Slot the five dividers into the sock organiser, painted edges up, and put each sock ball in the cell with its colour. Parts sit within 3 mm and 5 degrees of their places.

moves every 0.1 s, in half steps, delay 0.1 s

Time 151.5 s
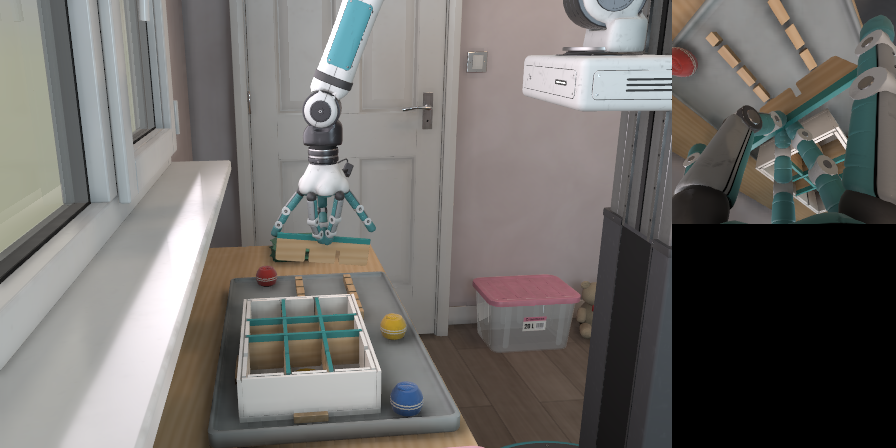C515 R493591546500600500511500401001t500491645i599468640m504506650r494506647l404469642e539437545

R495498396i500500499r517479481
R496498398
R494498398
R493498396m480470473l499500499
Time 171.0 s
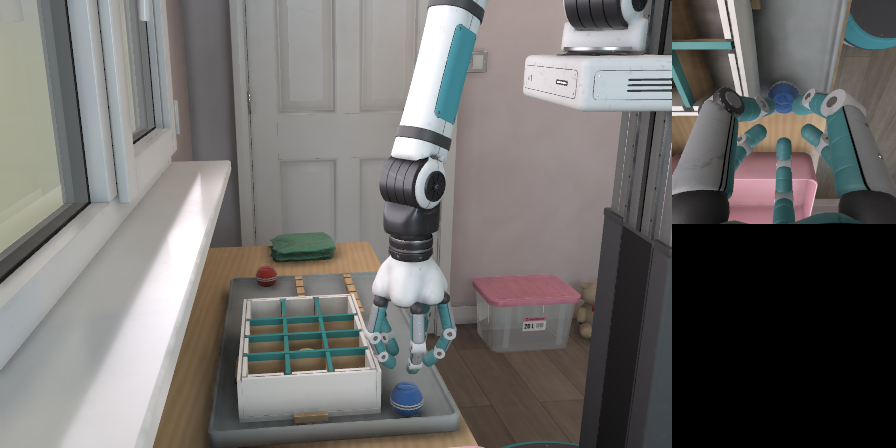C515 R525607454500600500567500426040t500472646i526491646m516523647r484522647l473492647e557452485

R501542504t500501501i500501501m499499500r501499500l501500500
R501546504t500502499i497502499m498497499r503497498l504501499
R503538503t500508497i490504496m494491496r506492496l510503496
R502524501t500500501i501500500m501501501r498502501l499499501
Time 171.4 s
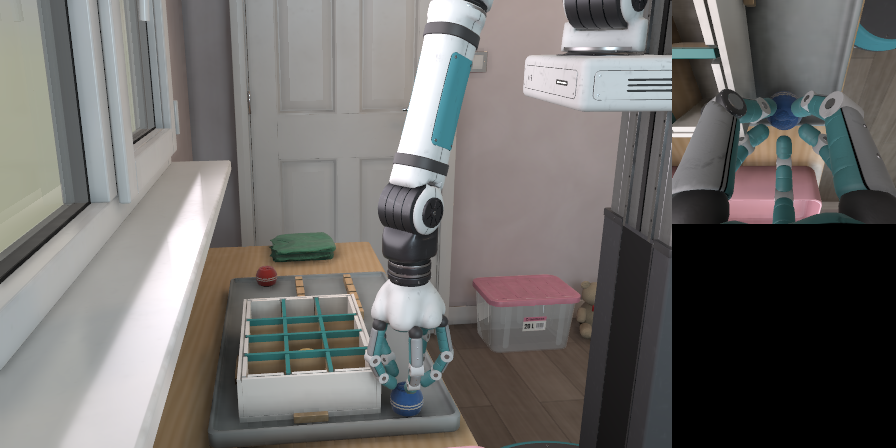C515 R525617454500600500567500426029t500475645i522493645m513518645r488517645l478493645e555461483

Rt500498502
R503504503t500495502i506498503m504506503r495507503l493498503
Rl495499502
Ri501499501r499501500
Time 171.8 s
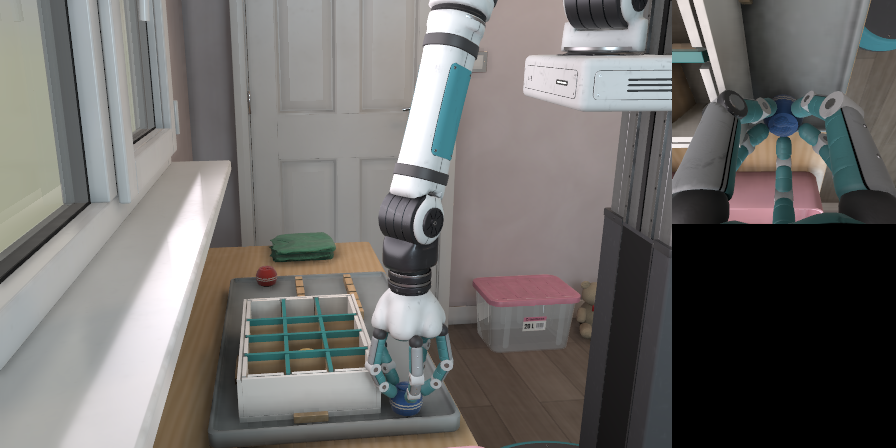C515 R525618454500600500567500426037t500473647i526492647m515521647r484522647l475492647e555462483

Rt500503500i498500500m499498500r501498500l501500500
Rt500505500i495502500m497496500r503496500l505502500
Rt500505500i495502500m497495500r503496500l506502500
Rt500500499i495502500m498498500r502498500l506502500
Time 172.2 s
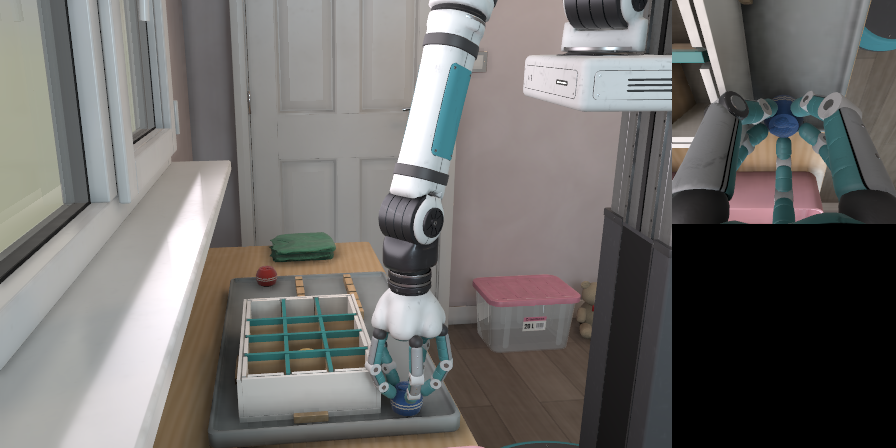C515 R525618454500600500567500426033t500476647i523493647m515520648r485520647l476492648e555462483

Rt500505497i493502496m495494496r504494496l507502496
Rt500507497i491503495m494492495r505493496l508503495
Rr505493496
Rm495494496
hold
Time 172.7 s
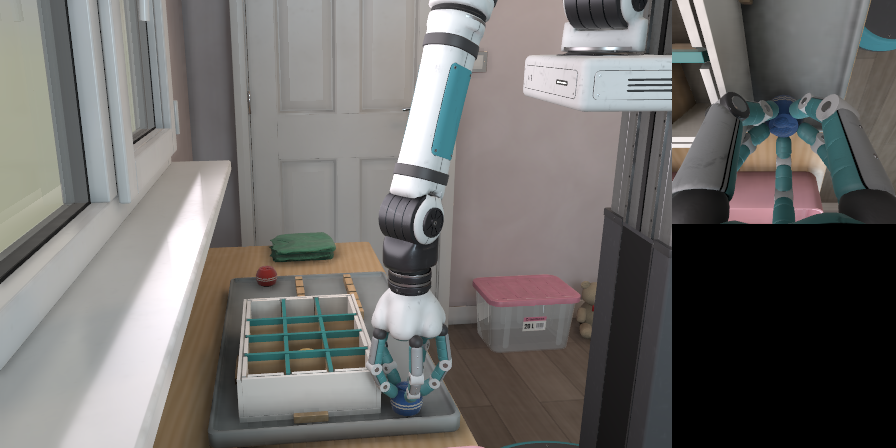C515 R525618454500600500567500426030t500478646i522493647m514518647r486519646l477493646e555462483

R501494502
R501490502t500504498
R502478501
R502462501
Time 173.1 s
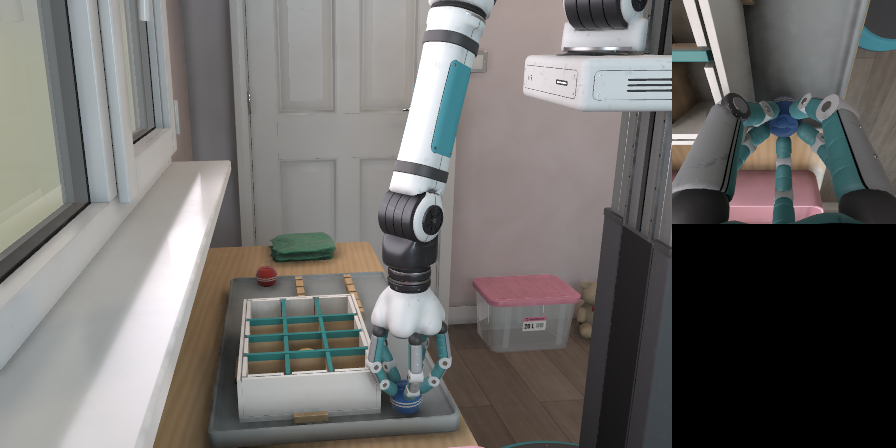C515 R525616454500600500567500426029t500478646i522493646m513518646r486519646l477493646e555460483

R499434502
R492412508
R473410522
R448424537
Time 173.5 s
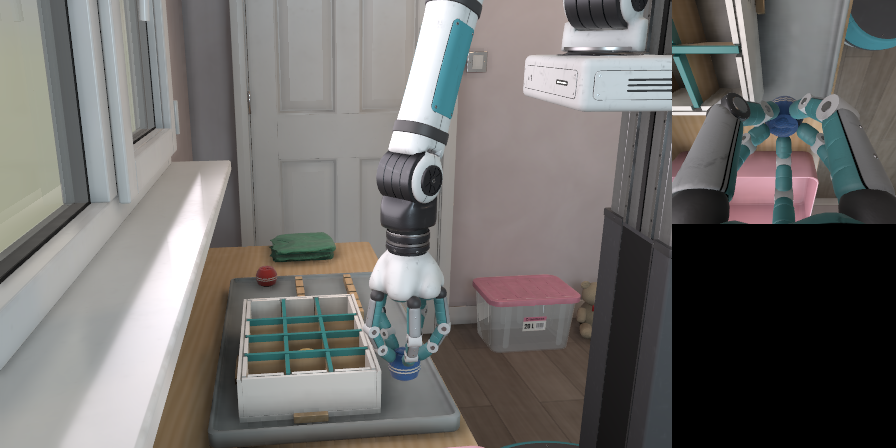C515 R522599456500600500567500426029t500478646i522493646m513518646r486519646l477493646e557446488

R426452550
R414480560
R411494563
R411498563
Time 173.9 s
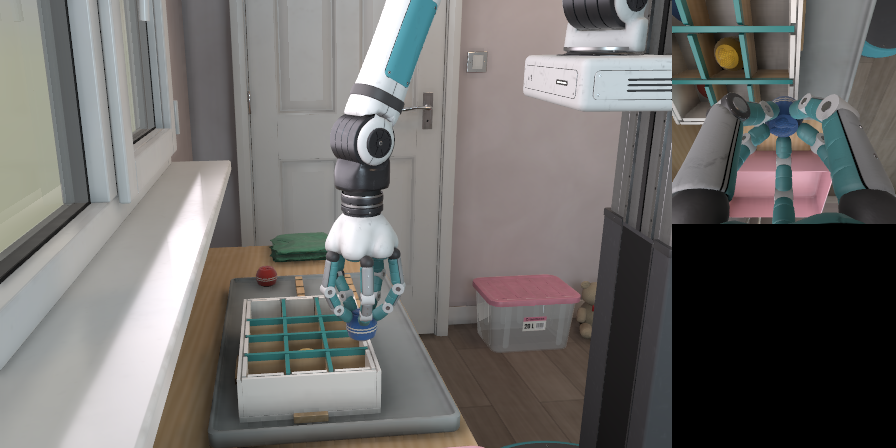C515 R503593468500600500567500426029t500478646i522493646m513518646r486519646l477493646e549444498

R411498563
R411498563
R409496561
R412502560
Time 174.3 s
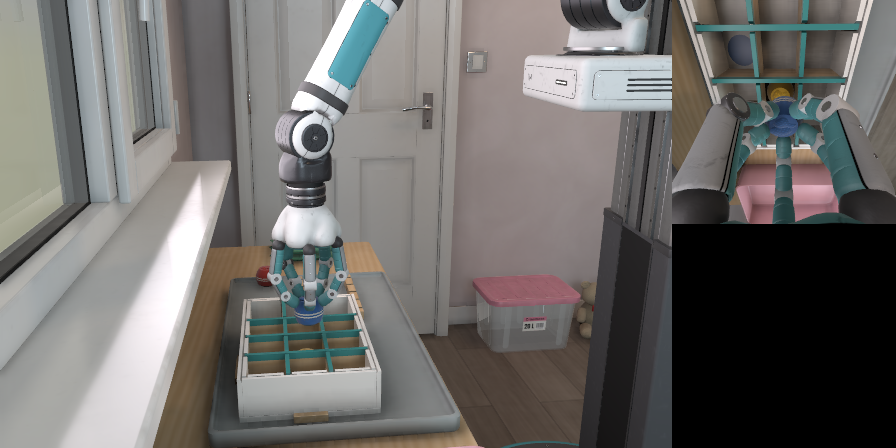C515 R483593481500600500567500426029t500478646i522493646m513518646r486519646l477493646e541451508

R423524553
R439548543
R467556525
R490552509
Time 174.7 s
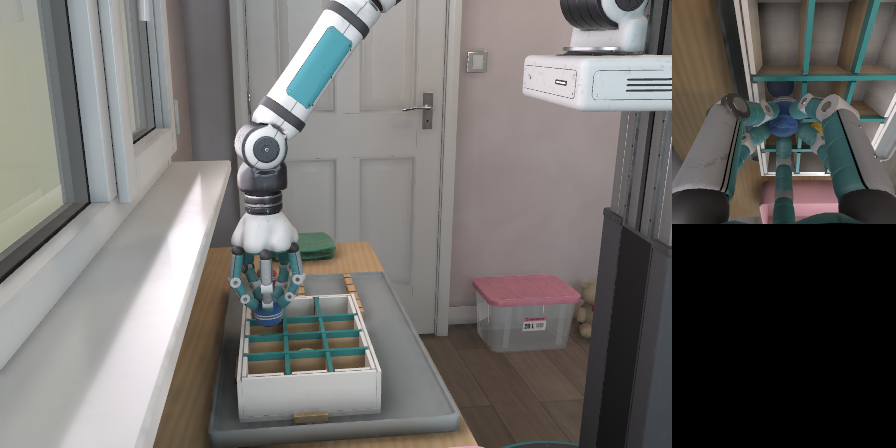C515 R470602490501600500567499426029t500478646i522493646m513518646r486519646l477493646e536465514

R501538502
R502524501
R502510501
hold
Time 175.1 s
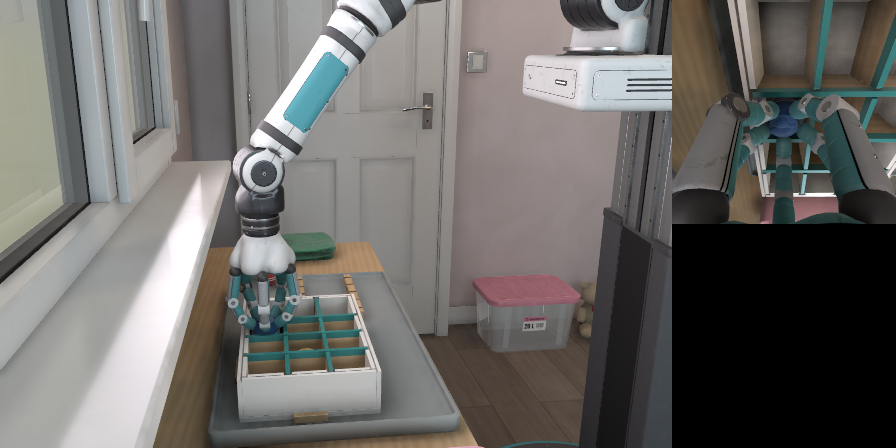C515 R469609491500600500567500426029t500478646i522493646m513518646r486519646l477493646e535471514

R502496501
hold
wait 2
Rt500493500i505498500m503504500r497505500l495498500
Rt500491499i505498499m503504499r497504499l495498499
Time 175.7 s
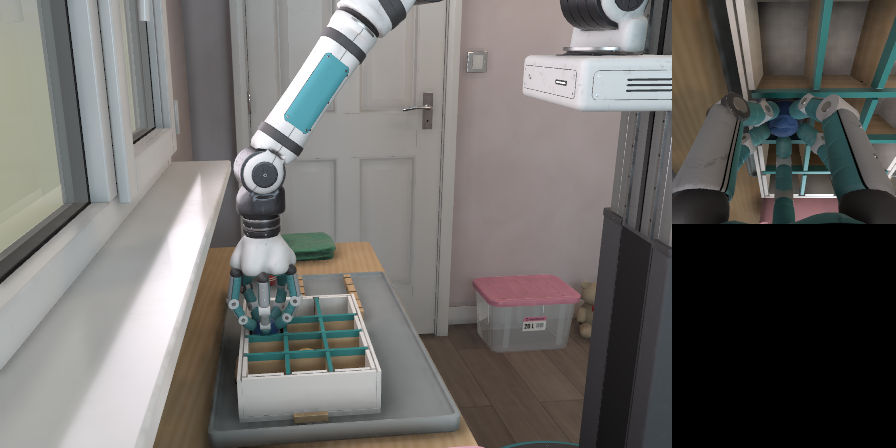C515 R470608491500600500567500426029t500478646i522493646m513518646r486519646l477493646e535470514

Rm503504499r497504499l495498499
Rt500496500i506498500m504505500r498503500l496499500
Rt500501501i503499501m502502501l499500501
Ri501500501m501501501r500500501
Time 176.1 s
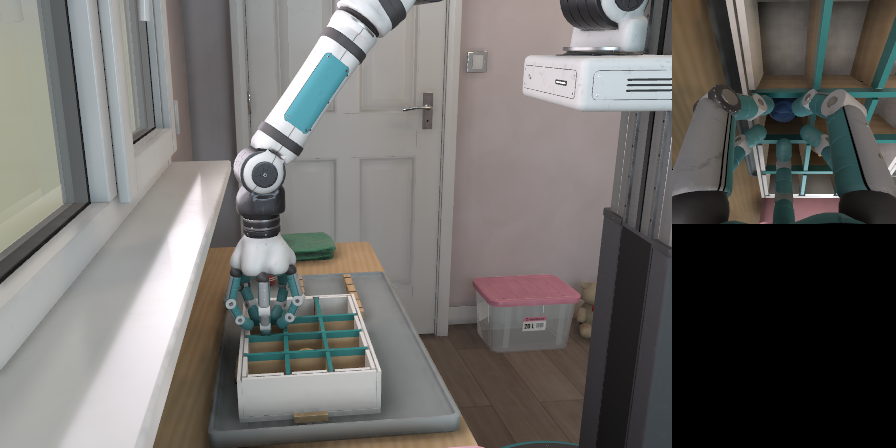C515 R470608491500600500567500426042t500469645i527491646m517523645r483523645l472491646e535470514

Rt500502501r500500501
Rt500502501l501500501
Rt500501500l502501501
hold
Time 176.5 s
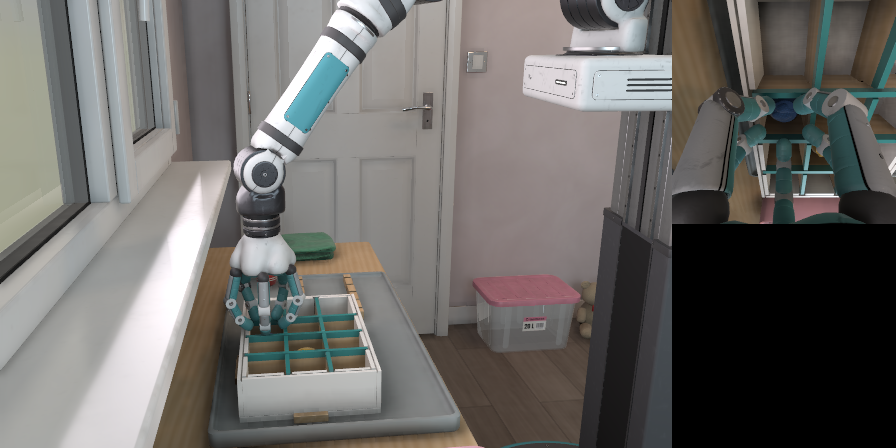C515 R469608490500600500567500426041t500472647i528491646m517524646r483523646l473491647e535470514

hold
hold
Rl499499499
R501490502t500498500i501500500m500501500r499501500l496498499
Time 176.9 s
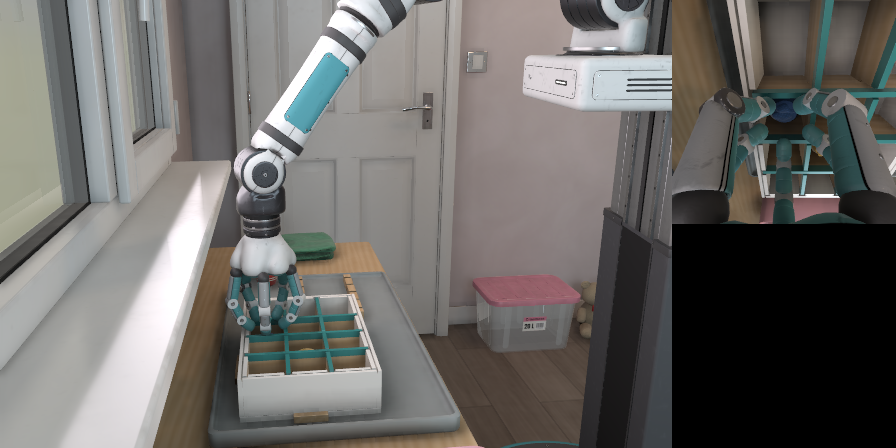C515 R470608491500600500567500426041t500472646i527491646m517524646r483523647l475492647e535470514

R501476504
R500468525l497499500
R497470559
R491476585
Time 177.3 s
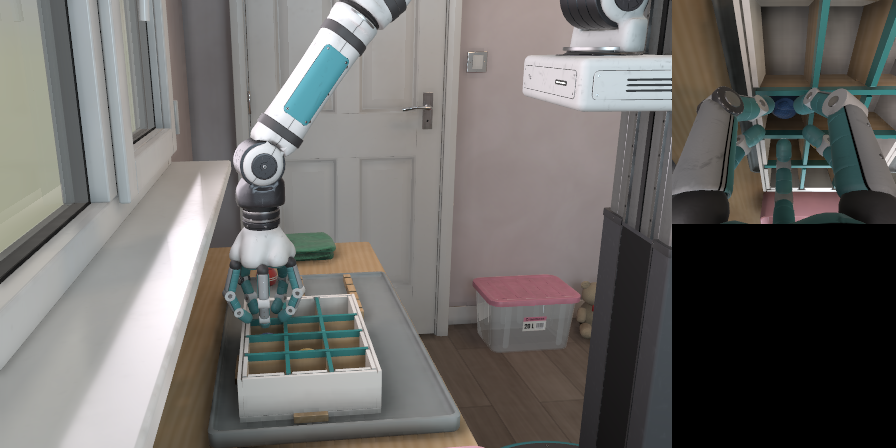C515 R469604494500600500567500426044t500470646i528491646m517524646r482524647l471490646e535464517

R489488600
R491496606
R491498608
R491498608
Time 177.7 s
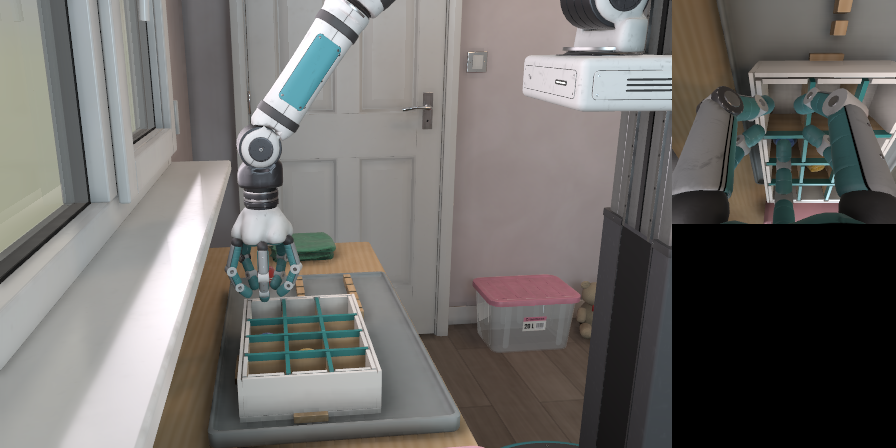C515 R467602516500600500567500426044t500470646i528491646m517524646r482524647l471490646e532461530

R491498608
R491498608
R489498608
R489498606
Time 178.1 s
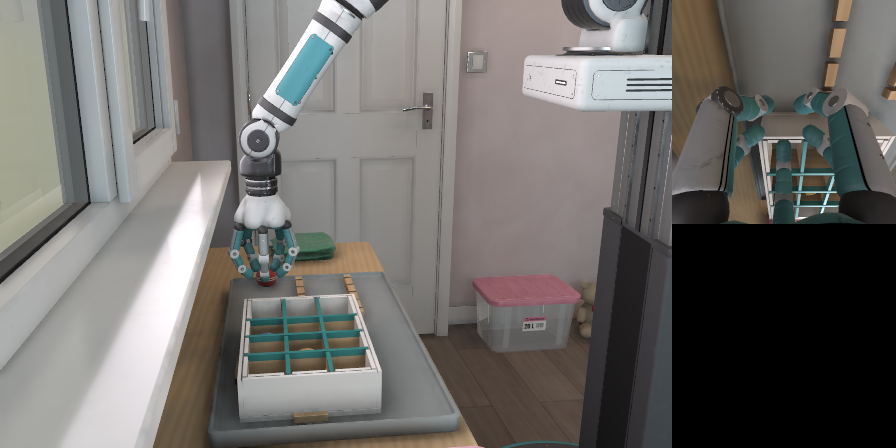C515 R464602539500600500567500426044t500470646i528491646m517524646r482524647l471490646e531462543

R491498606
R491498608
R489498608
R490500604
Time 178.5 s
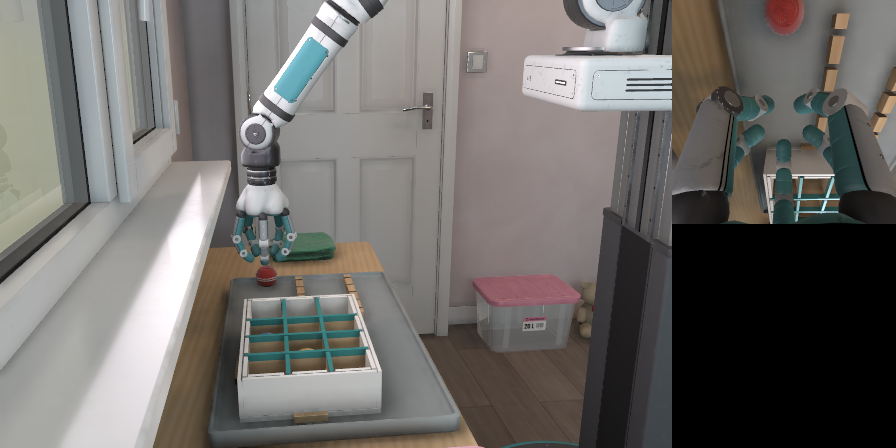C515 R461602563500600500567500426044t500470646i528491646m517524646r482524647l471490646e531466556

R490504598
R494510578
R496516547
R501516520
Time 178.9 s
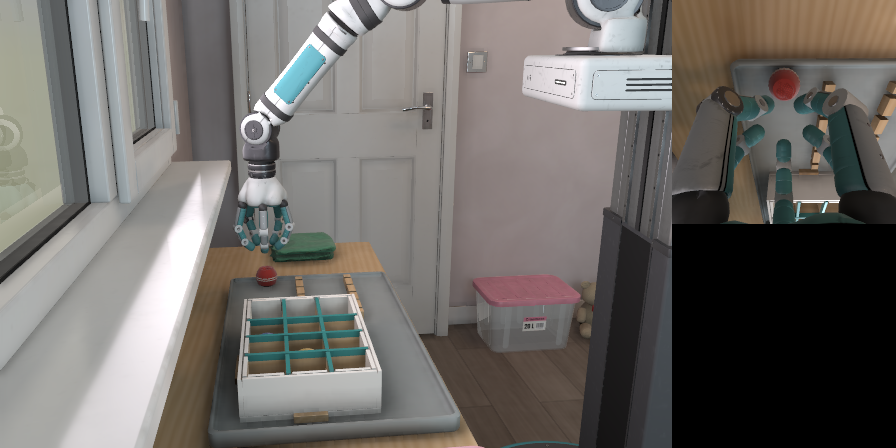C515 R459604582500600500567499426044t500470646i528491646m517524646r482524647l471490646e532473565

hold
R500498500
hold
hold
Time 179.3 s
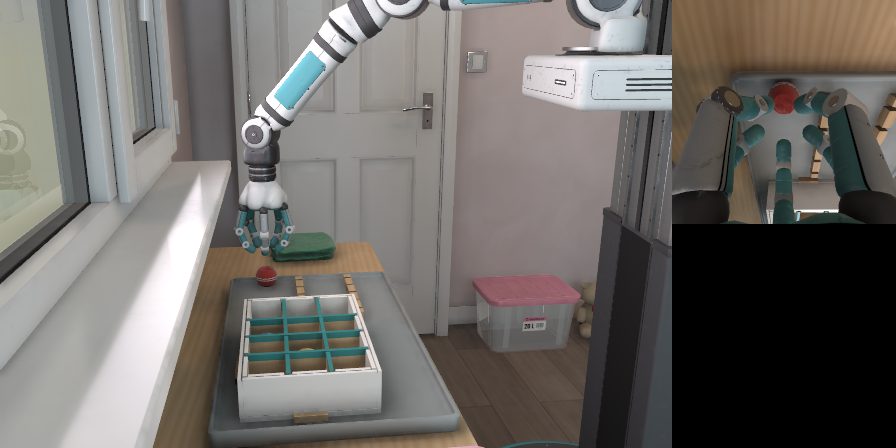C515 R459605583500600500567500426044t500470646i528491646m517524646r482524647l471490646e532474565

hold
R502514499
R504532499
R504546501
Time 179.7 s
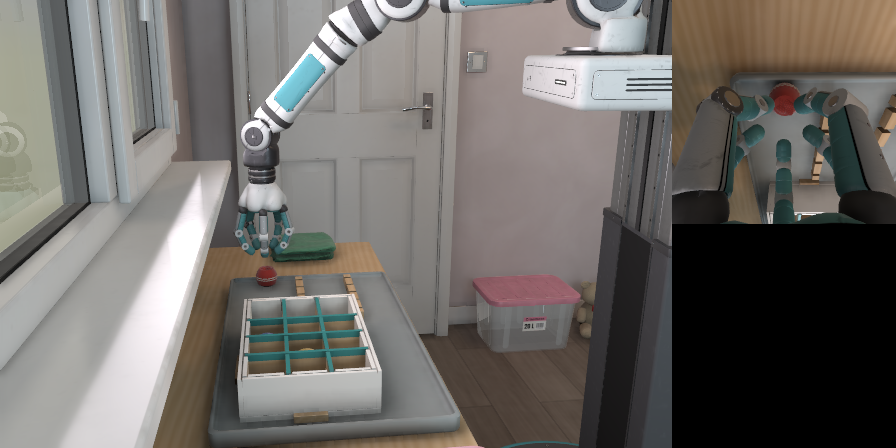C515 R459609583500600500567500426044t500470646i528491646m517524646r482524647l471490646e532477565

R502548501
R502538499
R502522499
R502508499
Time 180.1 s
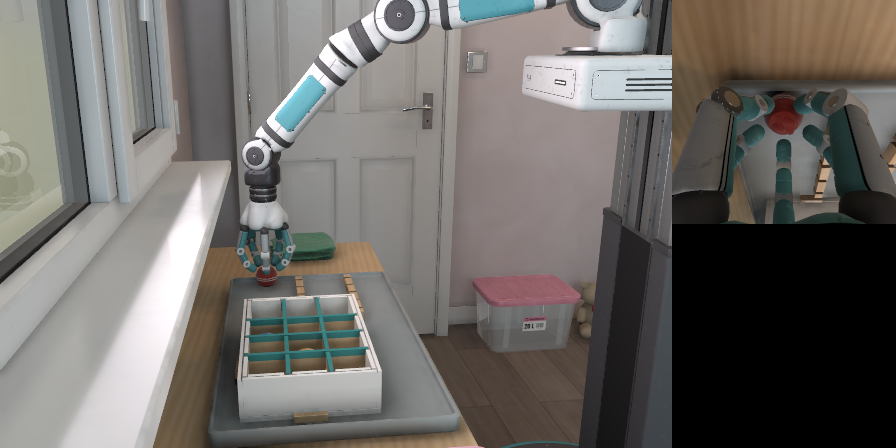C515 R459617583500600500567500426044t500470646i528491646m517524646r482524647l471490646e533486565

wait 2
Rt500501500i499500500m500499500r501499500l501500500
Rt500505500i496501500m498497500r503496500l504501500
hold
Rt500505500i495501500m498497500r503496500l504502500
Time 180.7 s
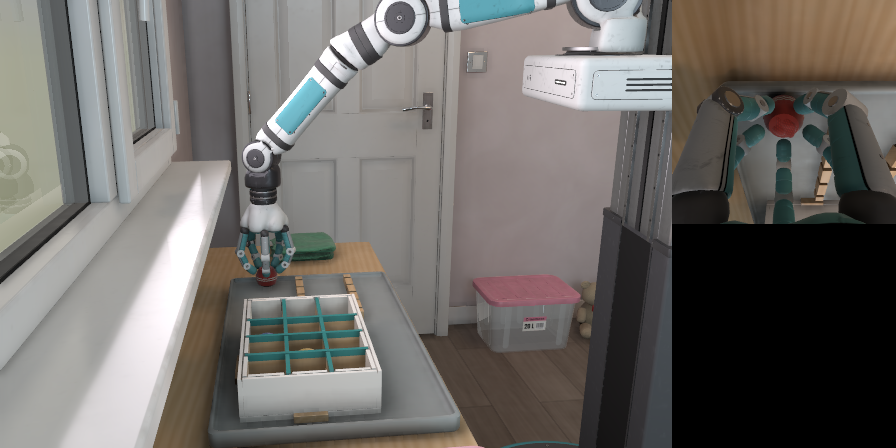C515 R459618583500600500567500426040t500473646i527491647m517523646r483522647l473491646e533487565

Rt500505500i495501500m498497500r503496500l504502500
Rt500505500i495501500m498497500r503496500l504502500
Rt500499500i499500500m498497501r500500499l504501501
Rm499498500r500500499l500499500
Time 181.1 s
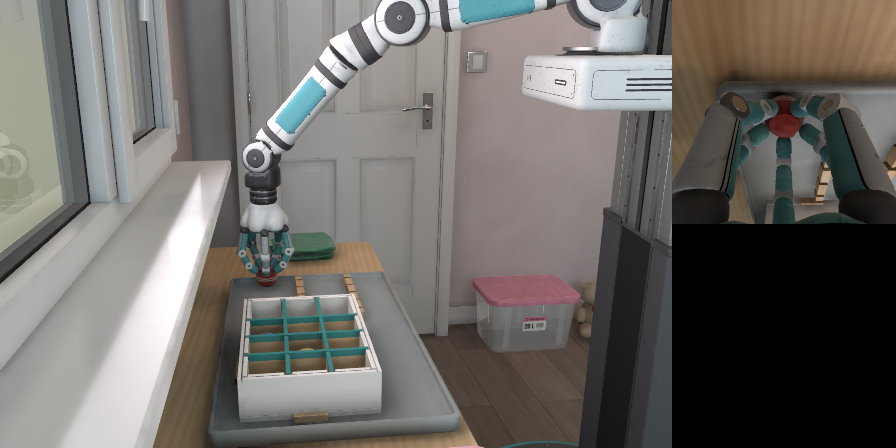C515 R459618583500600500567500426034t500476647i523492647m515520647r485520647l477493647e533486565

R502500501t500507496i491503495m495494496r506491495l508502496
hold
Ri491503496
R502494499t500506498m496494497
R502490499r506493497l507503497
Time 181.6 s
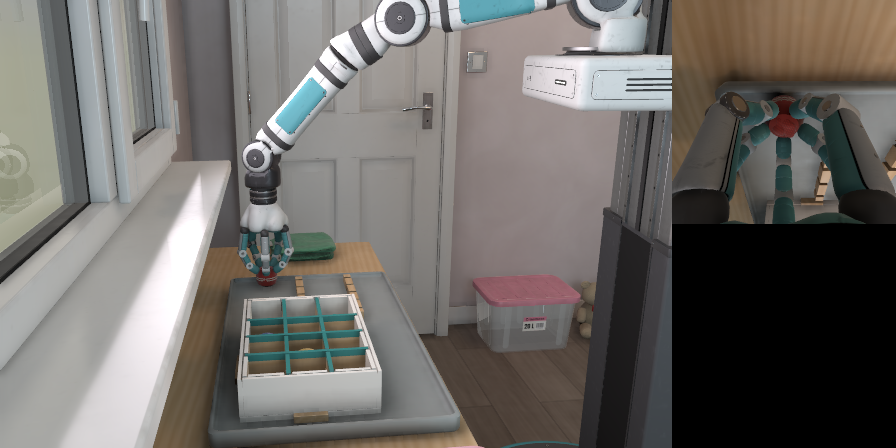C515 R459618583500600500567500426030t500477646i522493646m514519646r486519646l478492646e533486565

R502478499
R502462499i493502497
R501434498
R504414491
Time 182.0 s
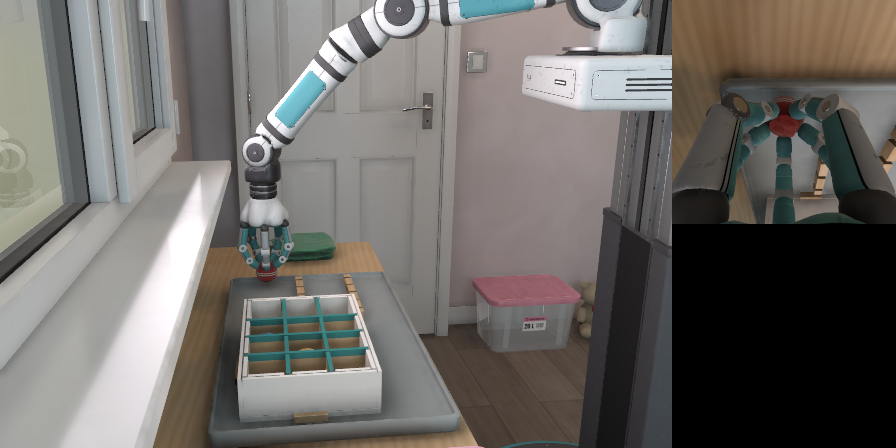C515 R459612583500600500567500426029t500478646i521493646m514519646r487518647l478493646e532477565

R506410467
R509422438
R510450413
R512478398
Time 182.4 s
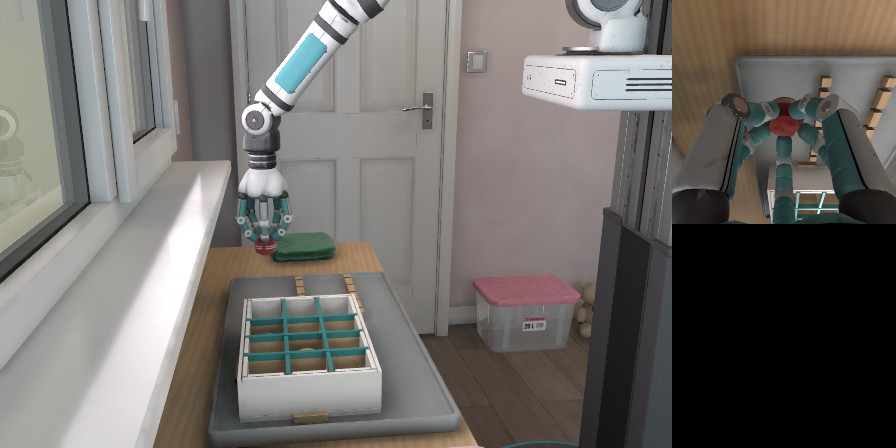C515 R460594574499600500567501426029t500478646i521493646m514519646r487518646l478493646e533459558

R515494393
R515498393
R513498393
R513498393
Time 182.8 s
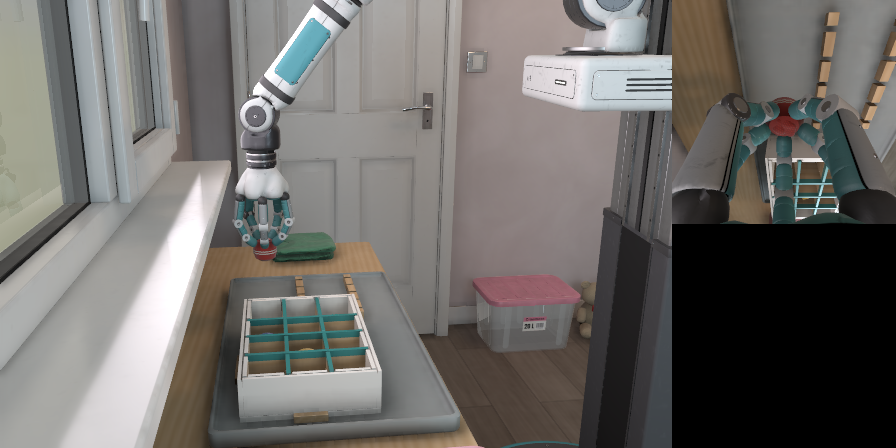C515 R463593550500600500567500426028t500478646i521493646m514519646r488518646l478493646e533455545

R513498393
R513498393
R513498393
R515498393
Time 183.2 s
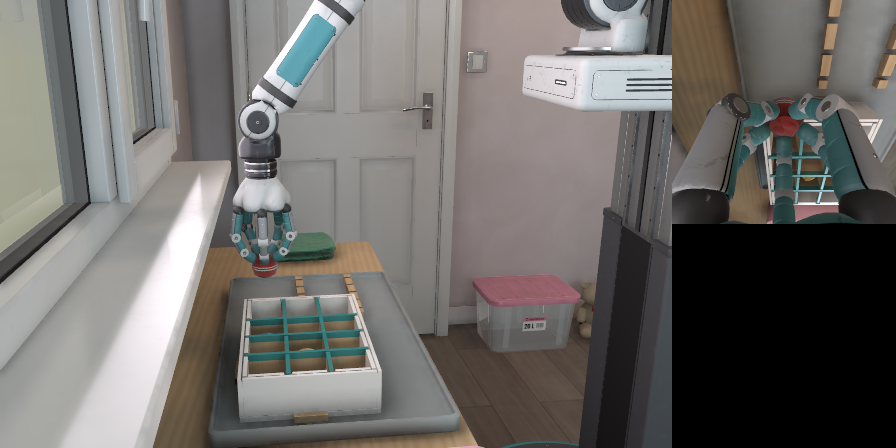C515 R466593526500600500567500426028t500478646i521493646m514519646r488517646l478493646e534454532

R516498395
R514496395
R513496393
R513498393i494503497m496495497r504494496
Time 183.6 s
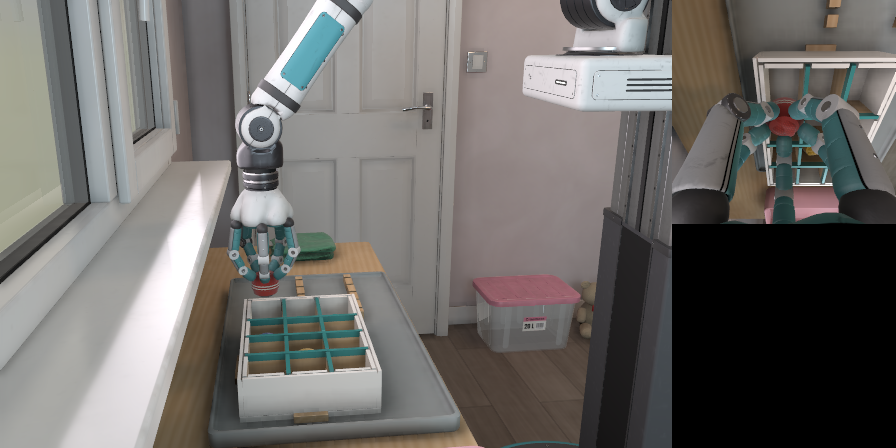C515 R468593502500600500567500426028t500478646i521493646m514519646r488517646l478493646e536456519

R514500395
R514498395
R516498395
R514502397
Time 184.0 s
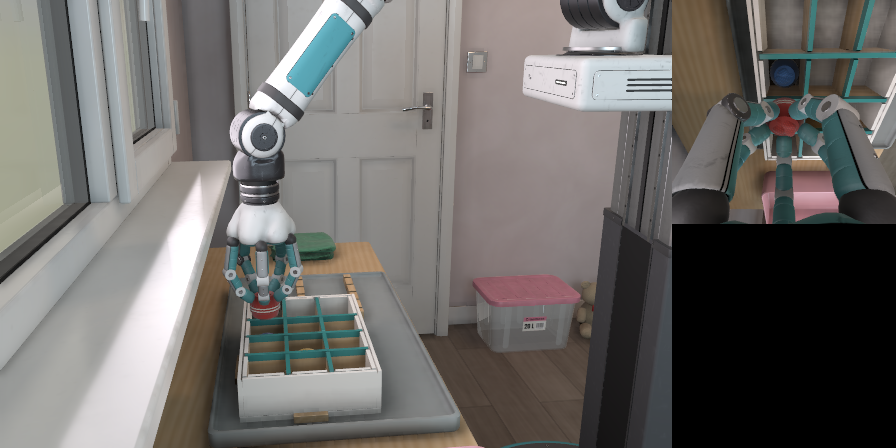C515 R471593478500600501567500426028t500478646i521493646m514519646r488517646l478493646e539461506

R512524410
R510548427
R506556461
R503550489
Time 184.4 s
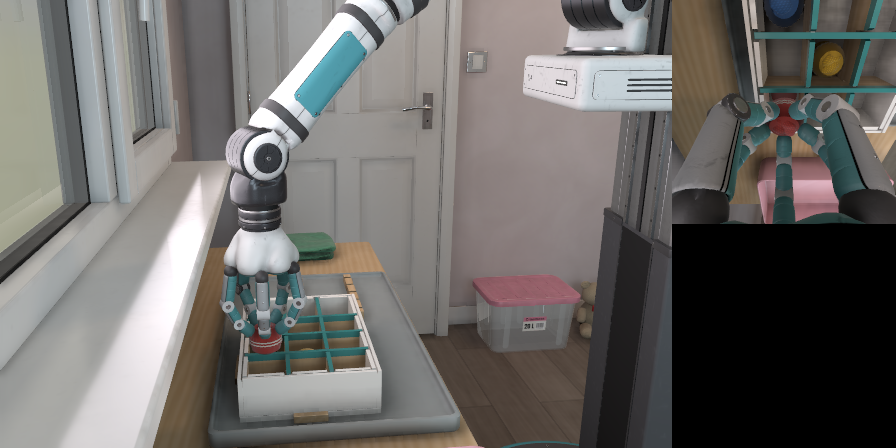C515 R473601459500600501567500426028t500479646i521493646m514519646r488517646l478493646e542475499

R502536501i494503498l508501497
R503524503
hold
hold
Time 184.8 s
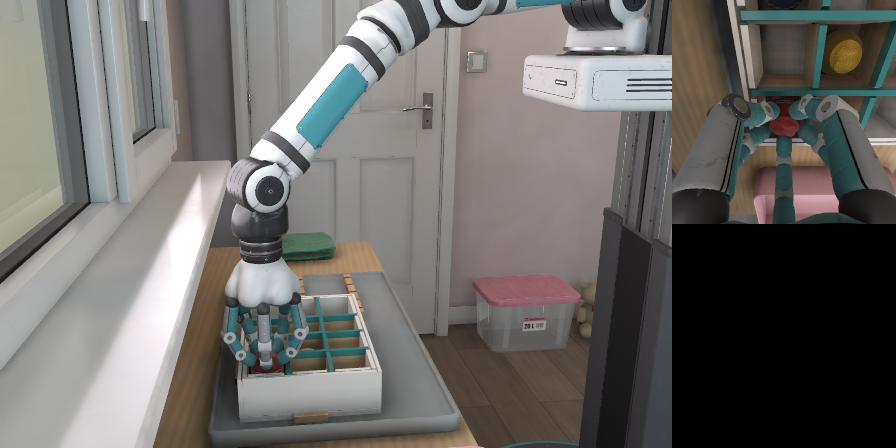C515 R473608459500600500567500426028t500478646i521494646m514519646r488517646l478492646e542481499

hold
R502498501
hold
Rt500492500i505498500m503504500r497504500l495498500
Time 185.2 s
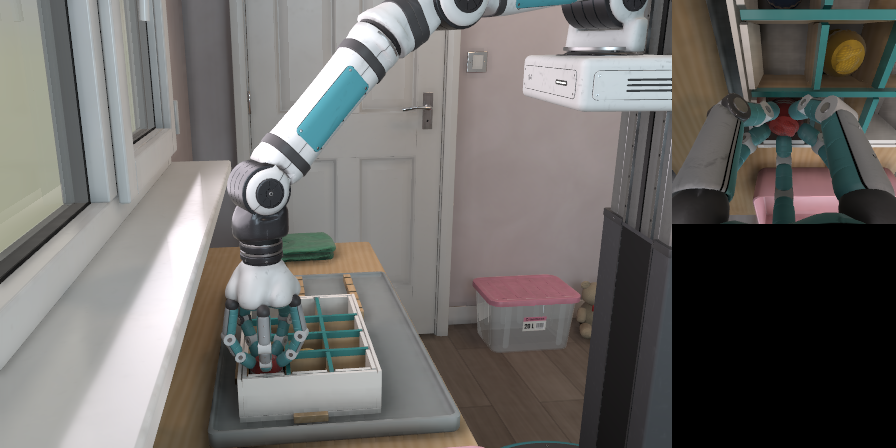C515 R473608459500600500567500426028t500478646i521494646m514519646r488517645l478492646e542481499

Rt500492498m503504499l495498499
Rm503504499r497504499
Rt500496500i506498500m503504500r497505500l496499500
Rt500499502i503499500m501501501r497504501l498500501
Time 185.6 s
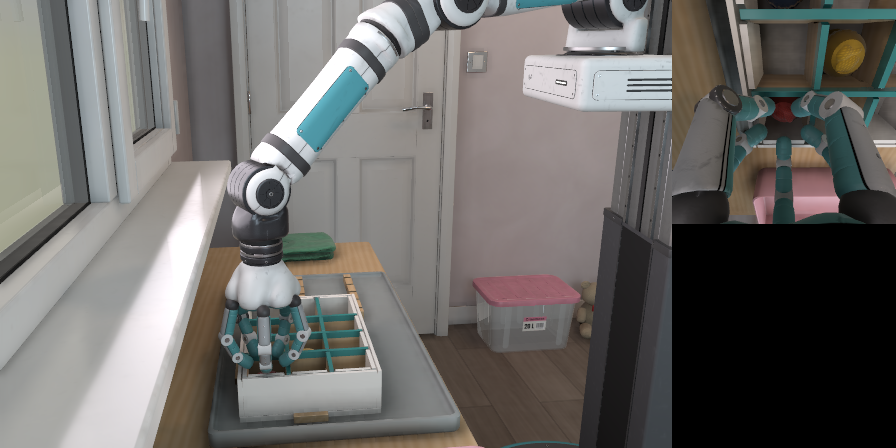C515 R473608459500600500567500426039t500471644i526492646m517523645r485521645l474491645e542481499

Rt500501502
Rr499501501l500501501
Rl500501502
Rl500502501
